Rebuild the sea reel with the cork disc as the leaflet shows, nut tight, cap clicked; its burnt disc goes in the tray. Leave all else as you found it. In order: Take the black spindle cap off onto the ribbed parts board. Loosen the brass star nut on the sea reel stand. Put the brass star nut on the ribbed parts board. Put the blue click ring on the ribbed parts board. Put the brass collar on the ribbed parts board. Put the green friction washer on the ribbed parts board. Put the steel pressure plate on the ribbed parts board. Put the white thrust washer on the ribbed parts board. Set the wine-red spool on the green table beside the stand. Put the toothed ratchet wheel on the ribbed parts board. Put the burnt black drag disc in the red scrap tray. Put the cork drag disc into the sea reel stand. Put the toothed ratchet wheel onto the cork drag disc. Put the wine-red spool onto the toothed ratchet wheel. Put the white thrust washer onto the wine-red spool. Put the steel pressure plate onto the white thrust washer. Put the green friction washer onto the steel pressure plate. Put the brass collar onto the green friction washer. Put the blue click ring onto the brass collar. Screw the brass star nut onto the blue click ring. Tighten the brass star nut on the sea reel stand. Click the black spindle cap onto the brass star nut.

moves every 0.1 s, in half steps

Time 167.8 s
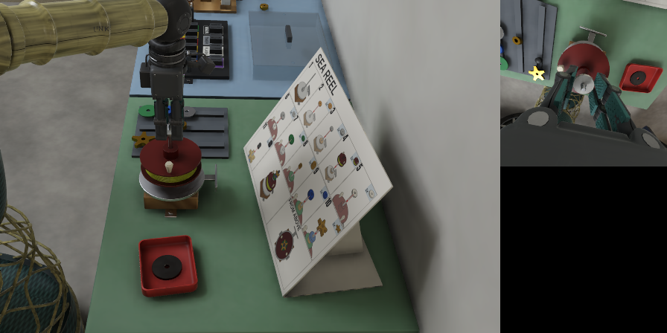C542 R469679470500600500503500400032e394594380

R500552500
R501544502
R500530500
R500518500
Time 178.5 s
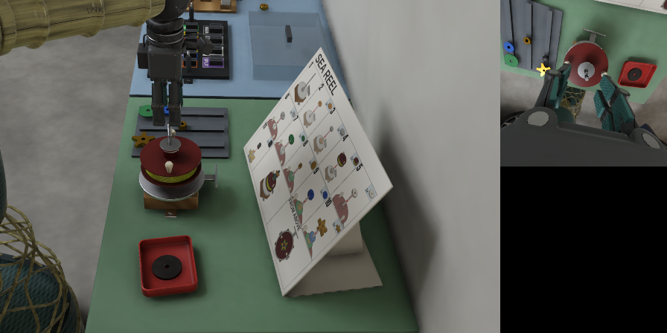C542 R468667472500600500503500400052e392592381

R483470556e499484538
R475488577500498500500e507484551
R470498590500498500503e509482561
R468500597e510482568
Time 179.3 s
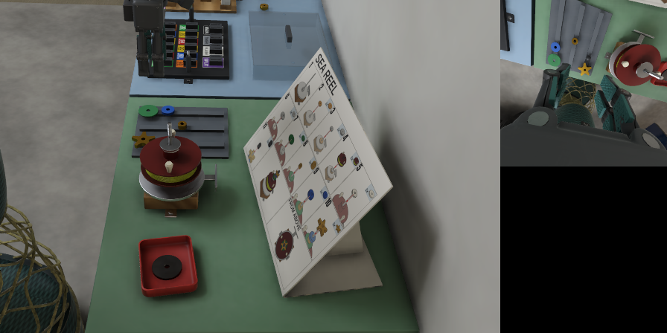C542 R455666511500600500504500400055e395585408

R470532590502498499503e515498570
R473548582e518504566
R475562572e521510563
R482576558e524516555
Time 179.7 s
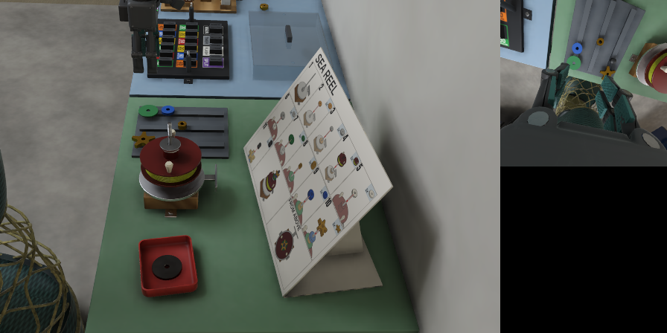C542 R449677528500600500504500400058e398586423

R484586544e527520547
R489594529e528522540
R493598518e529524535
R497592508e527524527
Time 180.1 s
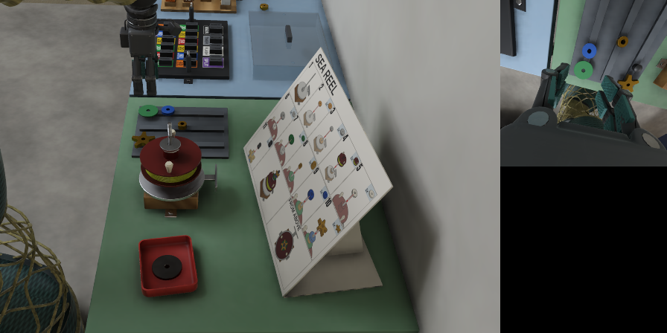C542 R447698534500600500504500400058e404590433

R499582503500498500500e525522522
R498558501e518516516
R499536498
R499514498
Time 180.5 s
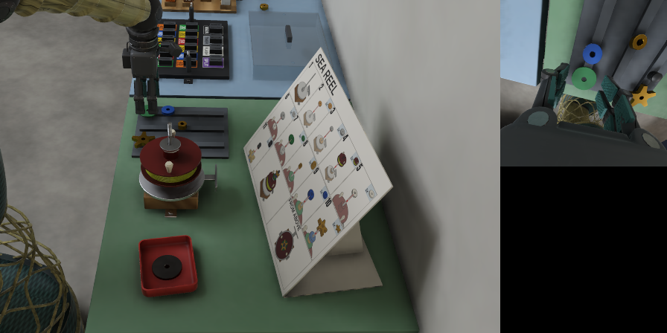C542 R447709534500600500505500400058e409594437

hold
hold
R500512500
R500522500
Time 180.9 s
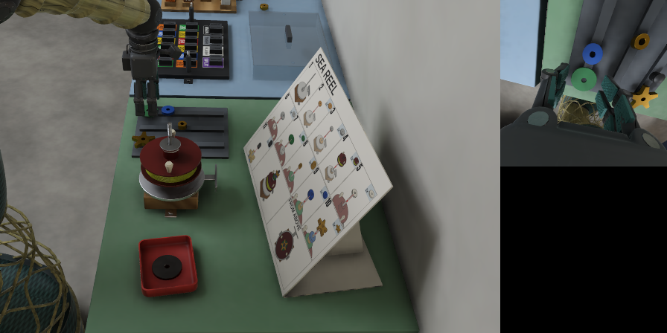C542 R447711534500600500505500400058e409594437

R500526500
R502520499
R502510499
R500502500
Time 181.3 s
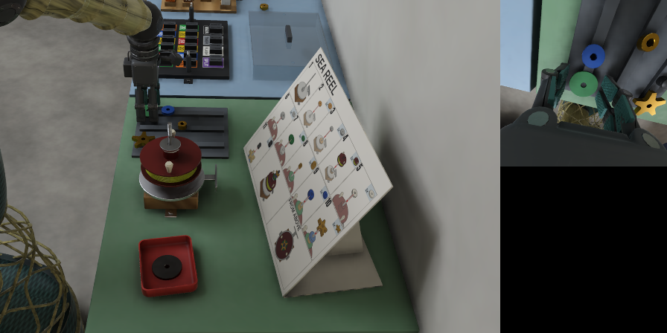C542 R448715534500600500505500400058e410595439

hold
R500500500500500500480
R500500500
hold
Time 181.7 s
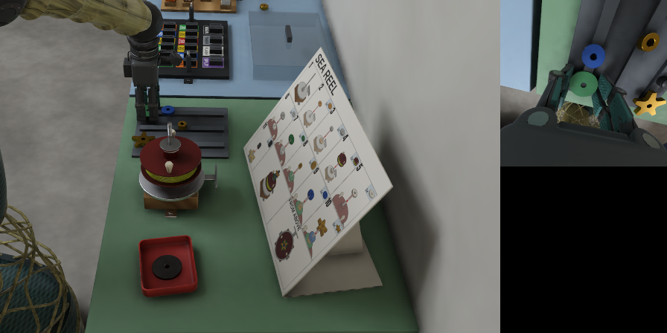C542 R448715534500600500505500400045e410595439

hold
hold
R500500500500500500492
R500494500
R500482500
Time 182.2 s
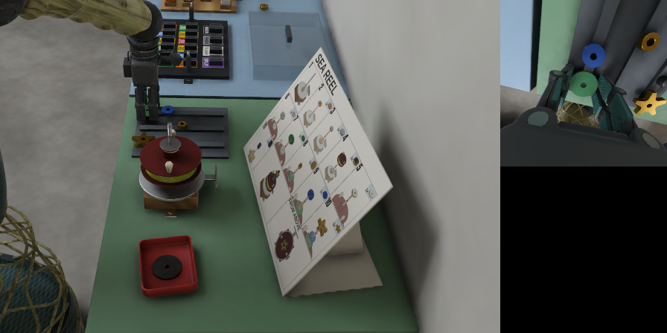C542 R448714534500600500505500400044e410595439

R500458500e491490484
R500434500e485484476
R501414497e477478473
R502400495500502500500e472474471
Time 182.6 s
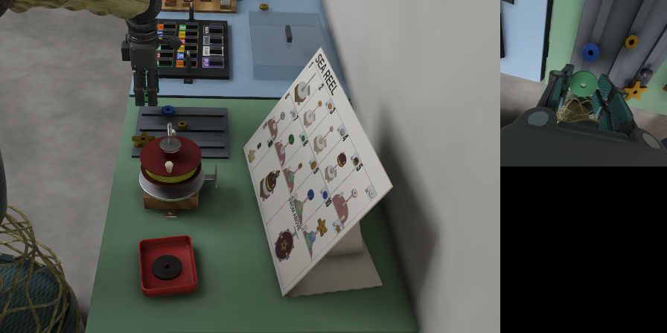C542 R448701534500600500505500400044e406592434

R505396487e469476465
R508398474e472478460
R515408459e475482452
R521416443e475484443
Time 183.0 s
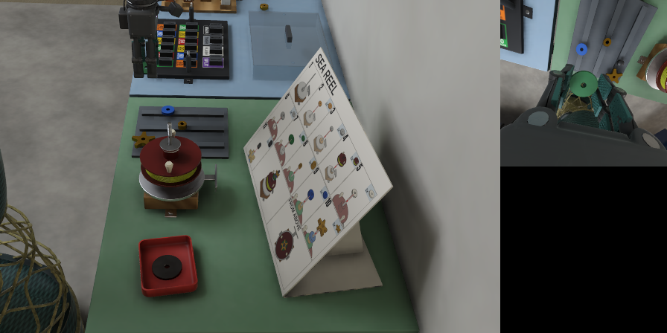C542 R450679529500600500504500400044e400587425

R523430429e478490435
R528446415e482494429
R531464408e486500428
R532478403498502501500e487506425
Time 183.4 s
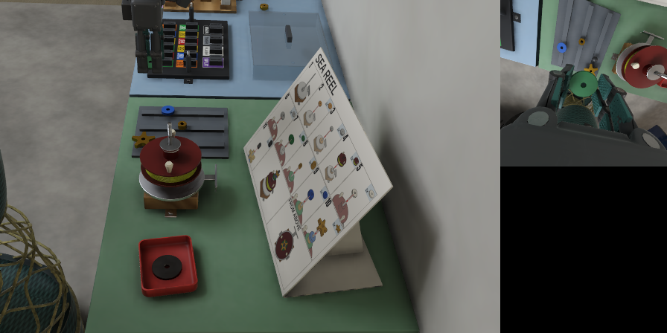C542 R455666511500600501504501400044e395585409

R533488400e489510426
R535496400e490512428
R535500400e488514429
R535500400e487516429
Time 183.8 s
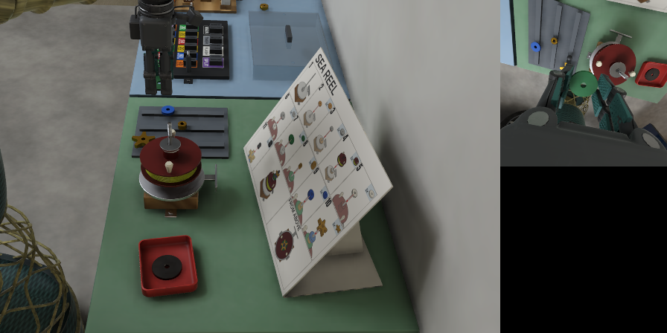C542 R463665488500600500504500400044e393588392

R530504408e488516438
R525514423e493516449
R518522446e498514466
R510526474500502500500e504510483
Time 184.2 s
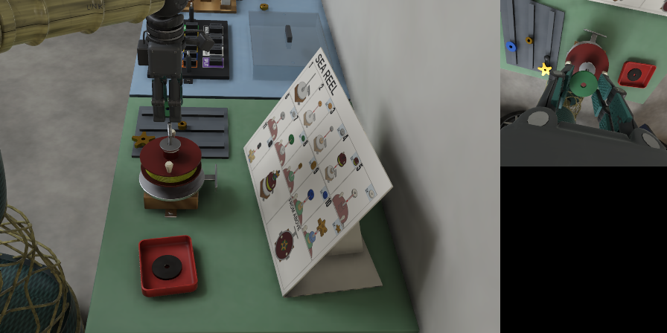C542 R468668471500600500504500400044e392592381

R502520495e503504497
R501510502e502502499
hold
hold
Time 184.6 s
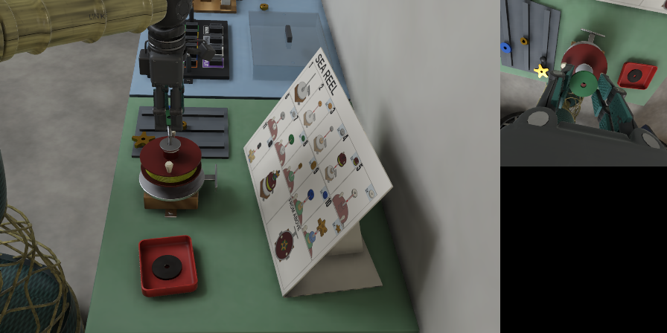C542 R469670470500600500503500400044e392593380

hold
R497504499
R497510499
R499512498
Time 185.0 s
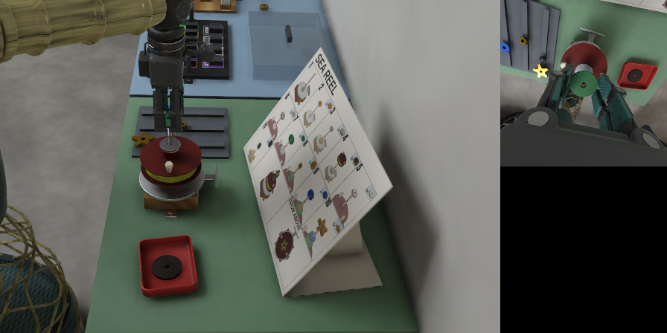C542 R468671470500600500503500400044e392593380

R500516500
R500524500
R500534500
R501546502e514512498
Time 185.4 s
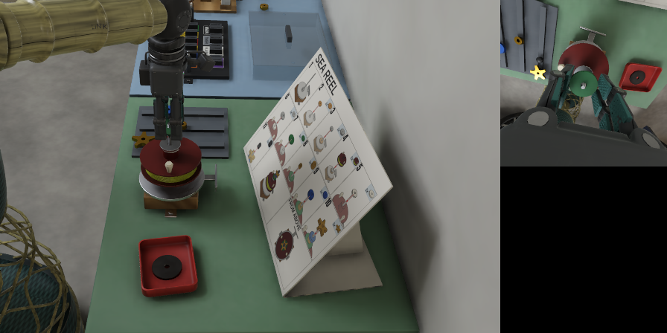C542 R468677470500600500503500400044e393594380

R499550503e519514498
R500540500e514510498
R500522500e506506499
R498510501e502502499
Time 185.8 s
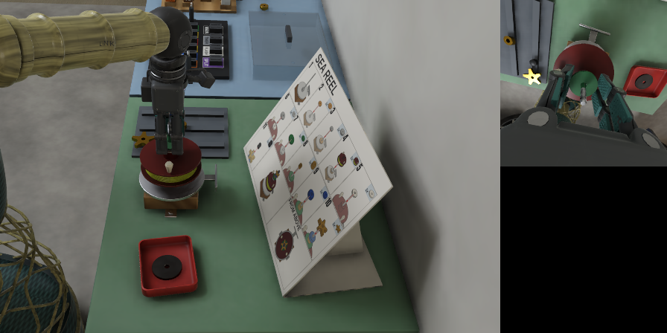C542 R469685470500600500503500400044e396596380

hold
hold
hold
R500498500500500500514
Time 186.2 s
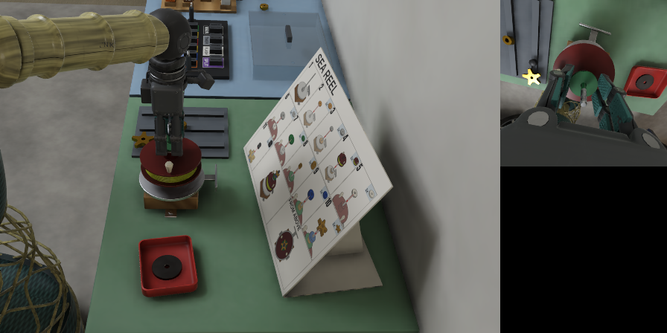C542 R468686470500600500503500400044e396596380

hold
hold
hold
R500494500
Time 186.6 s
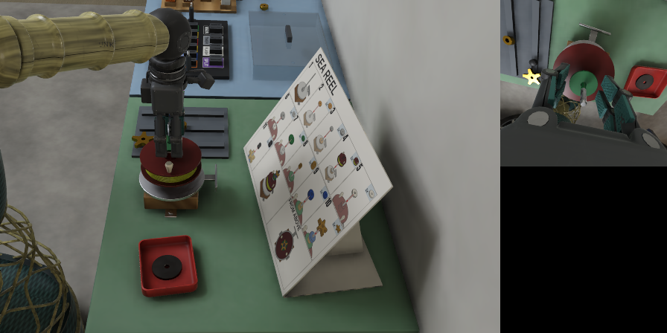C542 R468685470500600500503500400058e396596380

R500482500
R498460501
R498434501e481488502
R501422506e482486504
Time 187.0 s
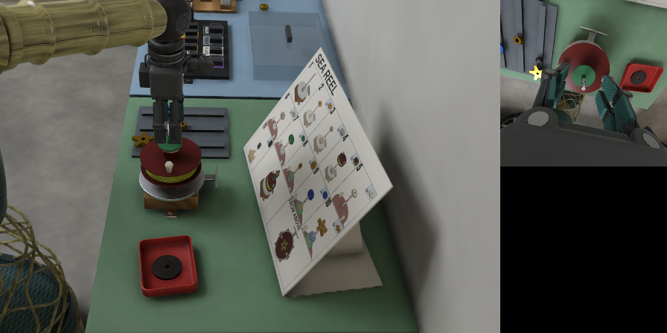C542 R468675470500600501503500400058e393594380

R502428514e488484512
R501446532498500501494e497484528
R501466556498498501500e509488546
R501486578500498500489e520490561
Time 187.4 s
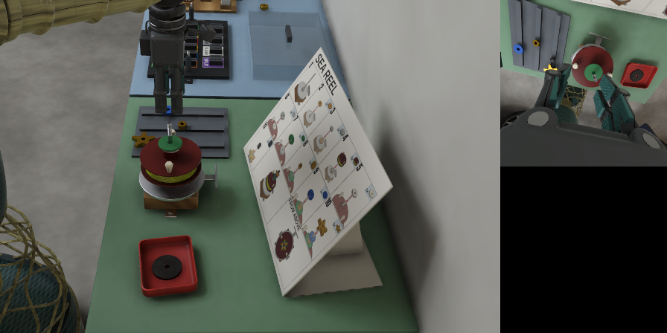C542 R469664479500600500503500400049e393591386

R503498592e527492571
R501510602500500500492e533496580
R501520602e535500581
R502534595500500500493e533506575
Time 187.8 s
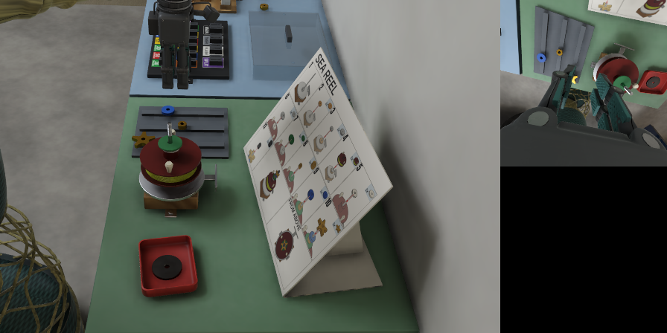C542 R469667501499600499503499400035e399590403

R502548589502498499500e534512572
R501564578e534518564
R500578564e536520552
R499588548e536524543
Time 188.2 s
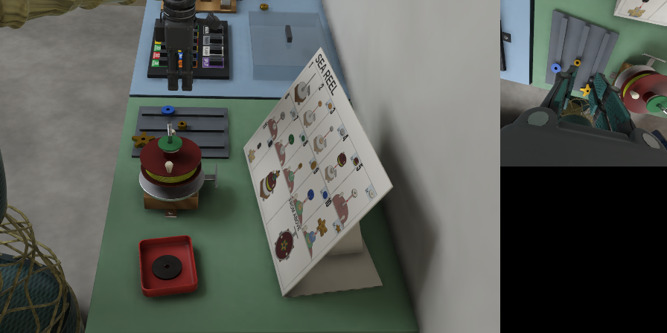C542 R469682517499600500504500400032e407593417

R499596533e534528533
R499598518e530528524
R501592508e528526518
R499572503500498500500e523520512
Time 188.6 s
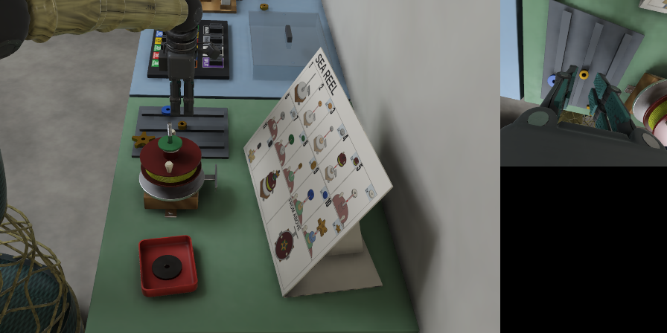C542 R470703521499600500505500400032e414599424

R500548500e516514506
R500524500e507508501
R499508498e502502499
Re499498498
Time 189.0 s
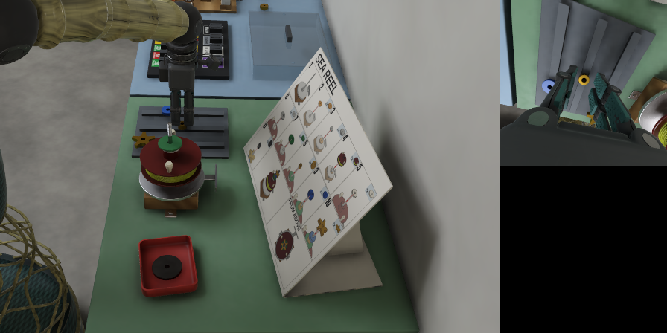C542 R470707520499600500505500400032e417601425

hold
hold
R500512500
R497524499
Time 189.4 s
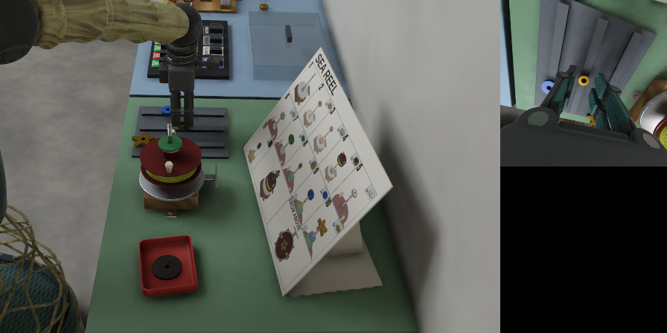C542 R470709520499600500505500400032e417601425

R497528499
R500522500
R500512500
hold
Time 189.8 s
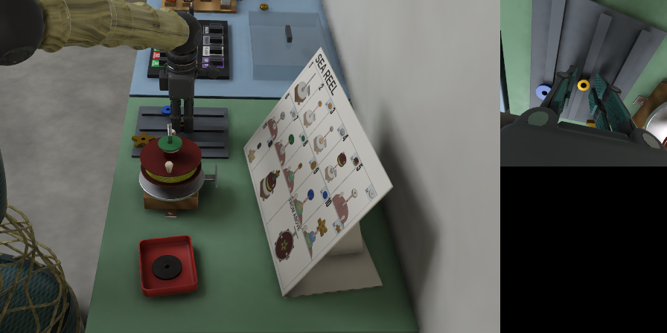C542 R469713520499600500505500400032e418602426

hold
R498498501500500500478
hold
hold
R500500500
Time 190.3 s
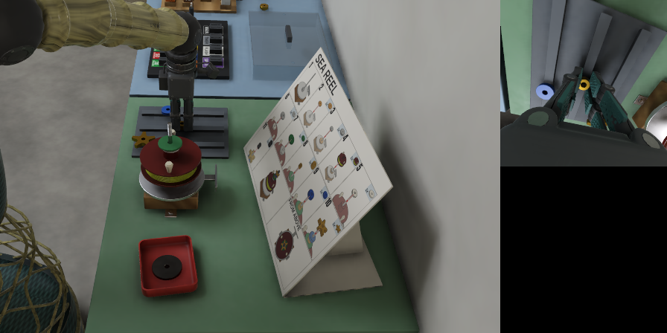C542 R469713520499600500505500400016e418602426

R500498500
R500490500e499500492
R500476500e493496490
R500452500e484486489
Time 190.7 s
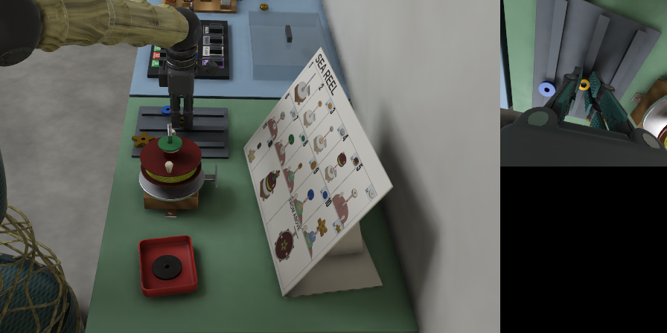C542 R469709520499600500505500400016e417602425

R500428500e478478485
R501410497e473474483
R501404493e470472481
R499402483500502500500e467472475
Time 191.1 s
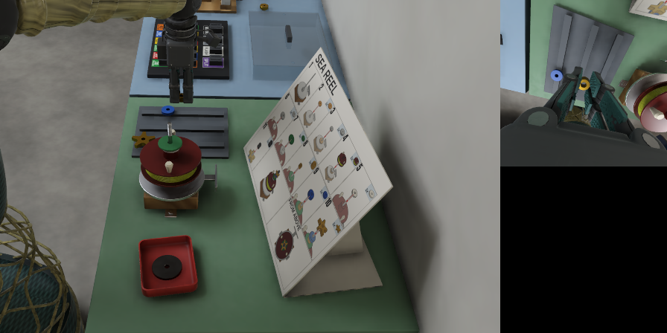C542 R469689519500600500505500400016e412597422

R499402472e468474466
R500410456e466476458
R501420443e467478449
R499434428e467484440
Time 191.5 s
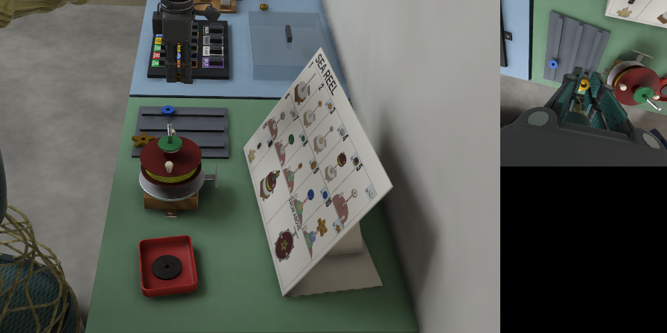C542 R469670508500600500504500400016e404591412

R498448416e466488432
R498464407e468494427
R499476404498502501500e469498424
R500486402e469502424
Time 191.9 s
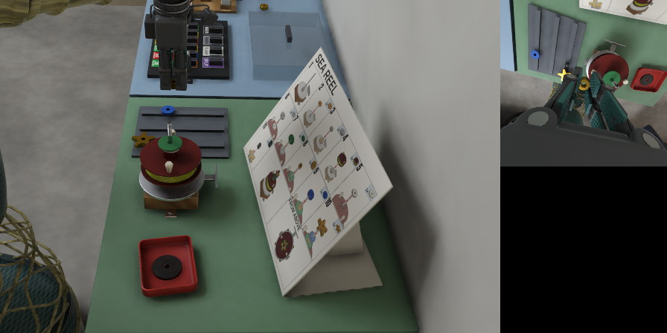C542 R469663488500600500503500400016e397589396

R499496402e470506426
R498510416e476510434
R500518435e485510450
R502524464
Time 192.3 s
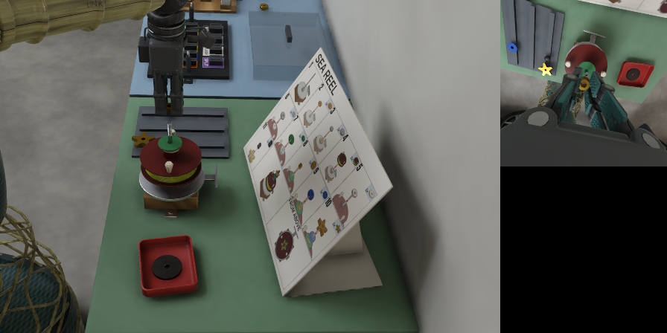C542 R469666471500600500503500400016e391591382

R500524489
R500516500
R500504500
hold
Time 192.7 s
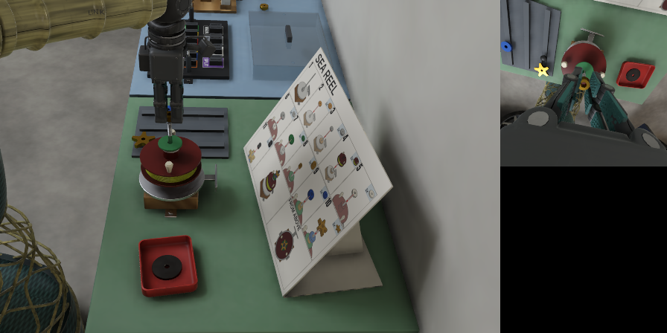C542 R469669470500600500503500400016e392592381

hold
R498504501
R498510501
R500514500
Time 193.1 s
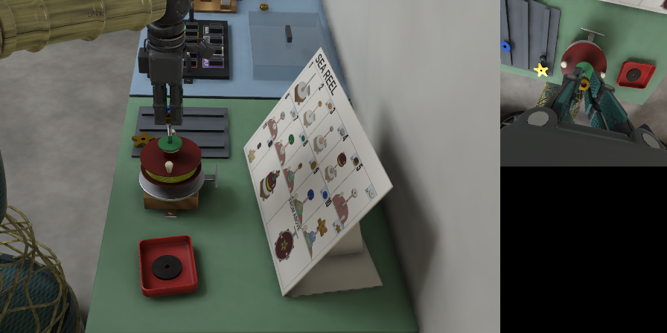C542 R468670470500600500503500400016e392592380

R500516500
R500522500
R498530501e508510494
R498540501e513514494
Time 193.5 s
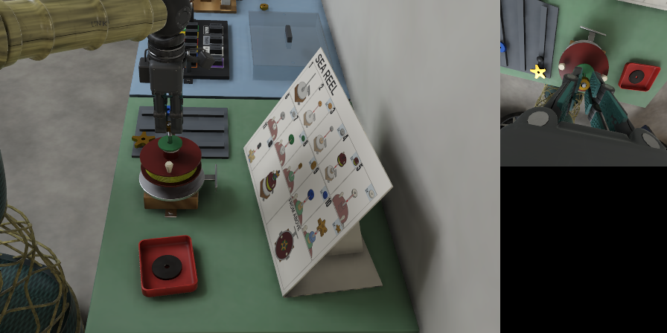C542 R468676470500600500503500400016e393593380

R500546500e514512496
R500538500
R501522502
R500508500
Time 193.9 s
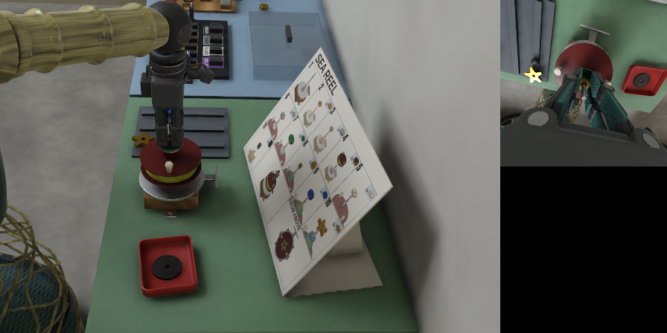C542 R468683470500600500503500400016e396595380

hold
hold
hold
R499498503500500500515
hold
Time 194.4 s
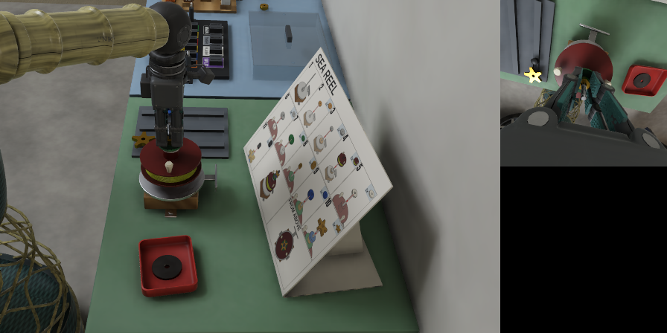C542 R468683470500600500503500400018e395595380

hold
R500500500
R500494500
R500482500
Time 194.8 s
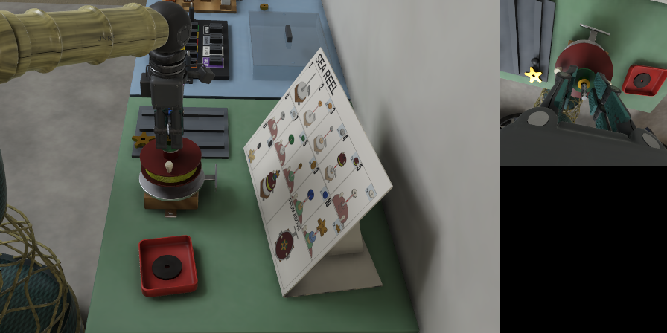C542 R468682470500600500503500400031e395595380

R500460500
R500436500e482488499
R498428510e485486505
R497436523e490484517
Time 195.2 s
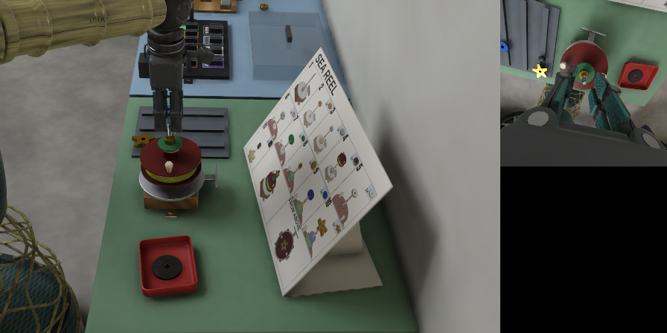C542 R468670471500600500503500400031e392592380

R494456546500500500503e499484533
R490478572e511486550
R488494588500500500504e518486566
R487498600e520488574
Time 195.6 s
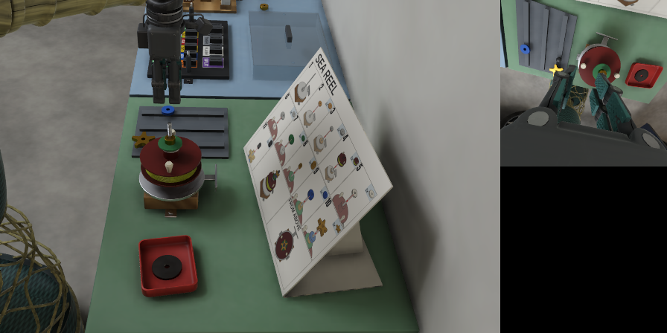C542 R466664485500600500503500400036e394589391

R484500603e521490578
R485504605e522494580
R487512604500498500504e522498580
R485522600e522502580
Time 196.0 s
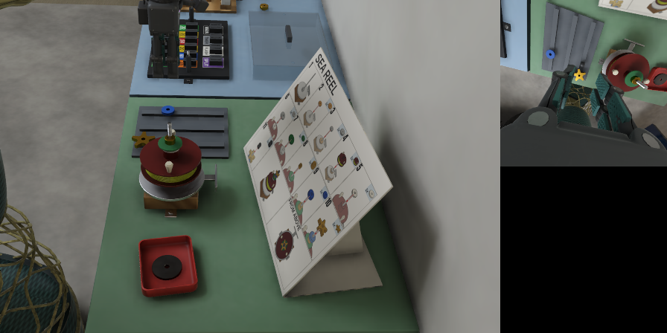C542 R463665508500600499504499400040e398588409

R485534596e522506575
R487548589e524510570
R490566577e528516564
R492580562502498499500e529520555
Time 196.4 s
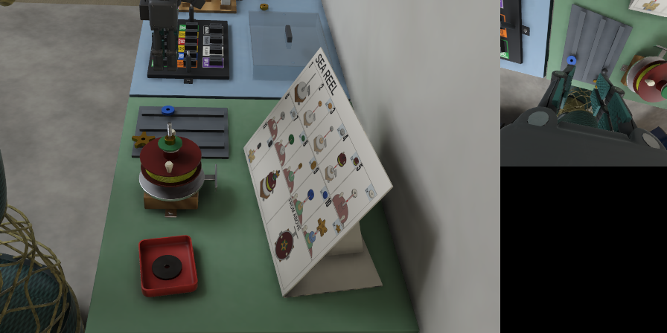C542 R461675527500600499504499400040e404590426

R493590544502498499503e528524544
R493598529e529526535
R496600517e529528527
R500592509e527526521
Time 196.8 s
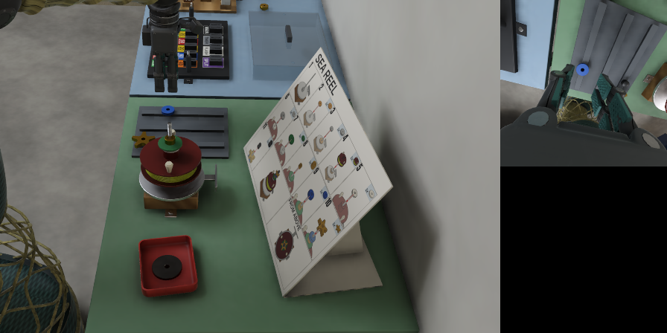C542 R459696535500600499505500400043e410595435

R499574503e522520515
R500548500e514512507
R499526498
hold
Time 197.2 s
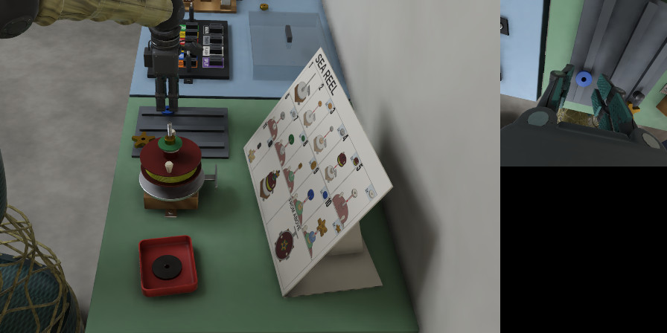C542 R459708535500600500505500400043e414599437

hold
hold
hold
R500512500
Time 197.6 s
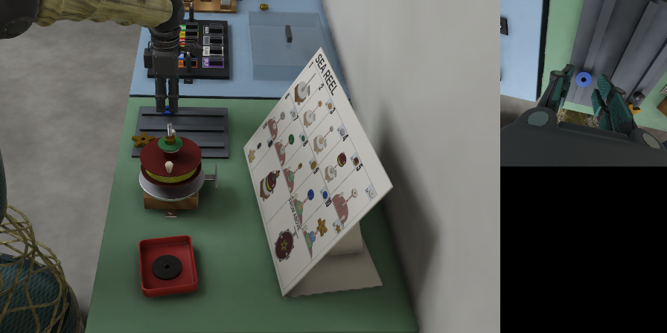C542 R459708535500600500505500400043e414599437

R500526500
R500530500
R499522498
R497512499
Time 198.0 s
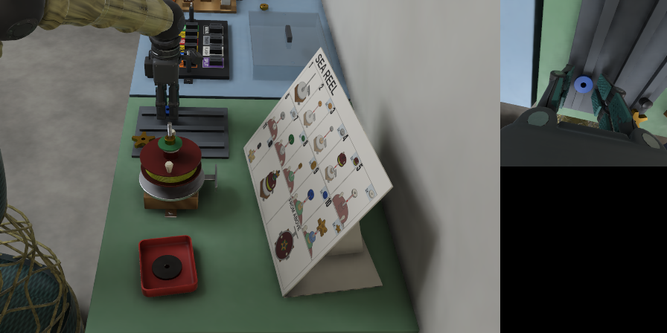C542 R459714535500600500505500400043e415600439

hold
hold
R500500500500500500479
hold
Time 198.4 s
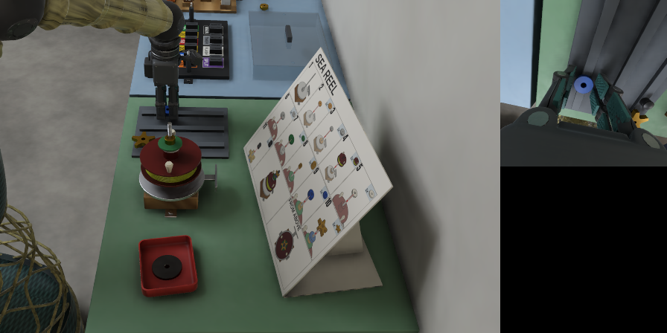C542 R459714535500600500505500400029e415600439

hold
hold
R500498500
R500488500500500500491
R500474500e495496489
